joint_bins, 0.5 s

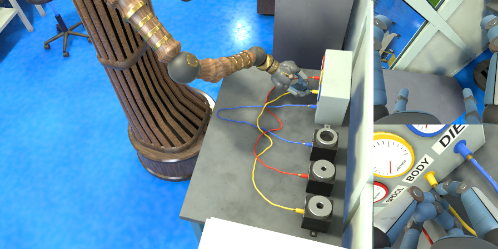R joints 26 51 -116 78 -12 -54 -80, 771 1 59, 80 10 -59, -59 -8 -81, 0, tips 0 19 149, 10 3 175, 0 -24 109, -5 2 172. L joints 42 -1 -1 138 31 -87 64, 577 482 398, 83 5 -56, 5 -100 -1, 195, tips 0 110 179, 110 0 179, 0 -110 179, -110 0 179. Torso joints 518. Camera 885 -1082 1282, -36 49 -80, 90 41 -15

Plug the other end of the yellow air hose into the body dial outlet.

130 127 126 131 126 125 129 0 128 128 130 128 129 128 128 128 128 128 128 128 128 128 128 129 129 128 128 255 128 128 128 128 128 128 128 128 128 128 128 128 128
